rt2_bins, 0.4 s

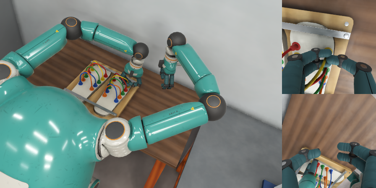R 504 -252 935, -2 -1 -100, -82 -57 2, 32, tips 0 -25 129, 12 24 131, -12 24 131. L 495 -91 827, 0 11 -99, 9 -99 -11, 0, tips 0 4 127, 12 -3 130, -12 -2 130. Base. Camera -285 -379 1752, 62 17 -76, 43 -89 15

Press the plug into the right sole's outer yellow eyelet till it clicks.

0 128 128 128 128 128 128 191 128 128 128 128 128 128 128 128 128 128 127 118 128 128 128 255 128 127 127 128 130 128 128 129 128 128 128 128
